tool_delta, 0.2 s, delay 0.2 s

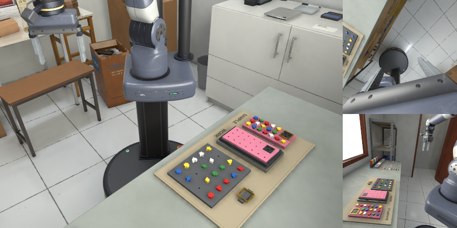R -290 331 707, 0 100 0, -99 0 -12, 96. Base. Camera 1470, 0 59 81, 100 1 0

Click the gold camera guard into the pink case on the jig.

R519411517500500482449 B500500500
